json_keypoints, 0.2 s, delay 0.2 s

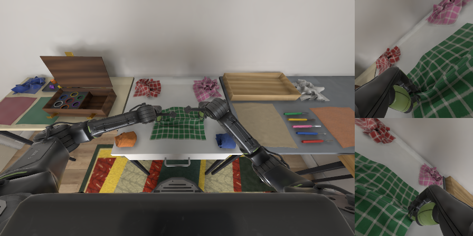R 470 -129 832, -1 -1 -100, 100 -1 -1, 0, tips 15 41 125, 21 52 126, 4 50 126, -13 46 122, -28 49 109. L 473 103 797, 0 0 -100, -100 1 0, 0, tips 15 -34 124, 22 -47 125, 4 -46 125, -13 -47 122, -28 -49 109. Base. Head 0 55. Camera 94 0 1361, 57 0 -82, 0 -100 0
{"right": {"points": [470.6, -128.6, 951.6, 459.7, -129.2, 831.6, 479.7, -129.3, 831.5], "thumb": [14.5, 40.9, 124.7], "index": [21.0, 52.2, 125.8], "middle": [4.2, 49.7, 125.7], "ring": [-12.9, 46.5, 121.8], "little": [-27.6, 48.9, 109.4]}, "left": {"points": [473.3, 102.5, 916.9, 462.9, 102.9, 796.9, 482.9, 102.8, 796.9], "thumb": [15.4, -34.5, 123.7], "index": [22.0, -46.9, 124.6], "middle": [4.2, -45.9, 125.1], "ring": [-12.6, -47.1, 121.9], "little": [-27.8, -48.7, 109.3]}, "base": [0.0, 0.0, 0.000], "head": [-0.002, 0.961]}

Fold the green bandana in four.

{"right": {"points": [476.6, -127.9, 973.9, 465.7, -128.5, 854.0, 485.7, -128.6, 853.8], "thumb": [16.7, 60.0, 117.3], "index": [20.0, 41.6, 121.5], "middle": [4.7, 43.5, 122.6], "ring": [-12.9, 47.2, 121.7]}, "left": {"points": [478.7, 106.6, 960.2, 468.7, 106.8, 840.3, 488.8, 106.7, 840.2], "thumb": [16.2, -49.2, 119.0], "index": [19.9, -37.5, 120.4], "middle": [4.6, -41.8, 123.0], "ring": [-12.6, -47.8, 121.9], "little": [-27.6, -49.5, 109.2]}, "head": [-0.004, 0.961]}
